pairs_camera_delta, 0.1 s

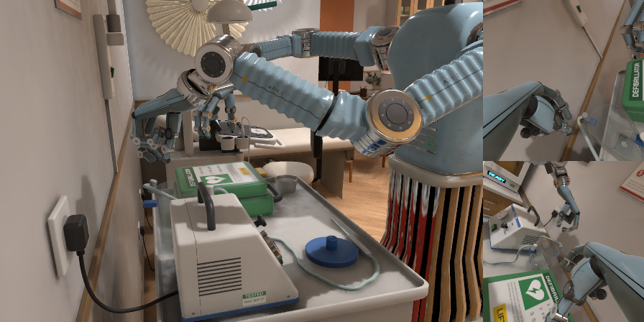R -61 -86 1020, 3 96 28, -60 24 -77, 98, tips 16 30 128, 26 144 128, 6 145 127, -10 63 72, -21 61 63. L -164 -13 767, 3 96 28, 88 11 -46, 12, tips 16 -75 127, 25 -103 128, 7 -103 127, -9 -64 71, -21 -61 63. Camera 1297, -3 -96 -28

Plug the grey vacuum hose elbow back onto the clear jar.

R: position x=-12 y=+17 z=-32 rotation rx=+0.4 ry=+0.0 rz=+0.1 grip=-18 thumb thumb_x=+0 thumb_y=+11 thumb_z=-1 index index_x=+0 index_y=-11 index_z=+0 middle middle_x=+0 middle_y=-12 middle_z=+0 ring ring_x=+0 ring_y=+0 ring_z=+0 little little_x=+0 little_y=+0 little_z=+0 | L: position x=+0 y=+0 z=-1 thumb thumb_x=+0 thumb_y=+0 thumb_z=+0 index index_x=+0 index_y=+0 index_z=+0 middle middle_x=+0 middle_y=+0 middle_z=+0 ring ring_x=+0 ring_y=+0 ring_z=+0 little little_x=+1 little_y=+0 little_z=+0
